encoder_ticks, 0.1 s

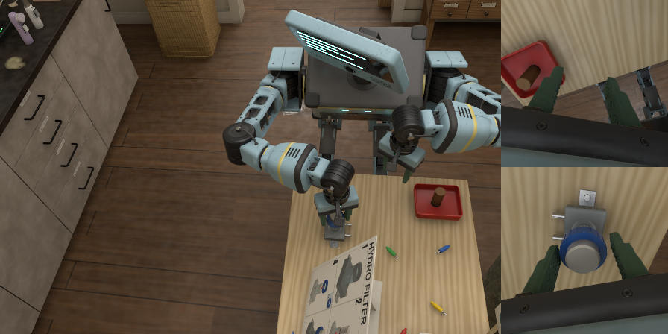R joints 137 20 -86 89 99 -98 -130, 541 -60 77, 1 0 -100, 34 -94 0, 61. L joints 150 30 -82 109 116 -102 49, 431 101 166, 0 1 -100, -57 -82 0, 52. Torso joints 241. Base. Camera 1196 -64 1235, -57 -19 -80, -16 98 -12
3609,2274,1074,3063,3178,937,574,61,3754,2388,1121,3290,3368,888,2604,52,241,0,0,2048

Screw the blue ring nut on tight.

3602,2272,1090,3061,3172,924,330,61,3758,2388,1123,3288,3371,885,2604,52,239,0,0,2048
